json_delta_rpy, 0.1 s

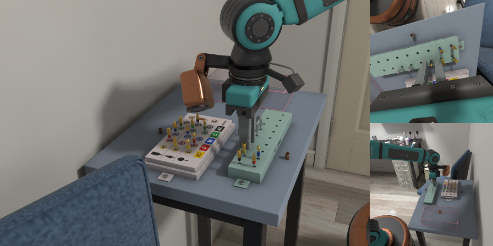R 371 470 45, 0 0 -100, -32 95 0, 17. Camera -24 1024 442, 63 -62 -47, -72 -69 -5

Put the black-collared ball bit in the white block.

{"arm": {"position": {"x": -0.1, "y": -0.1, "z": -0.4}, "rotation": {"roll": -0.1, "pitch": 0.1, "yaw": 0.0}, "grip": 0.06}}
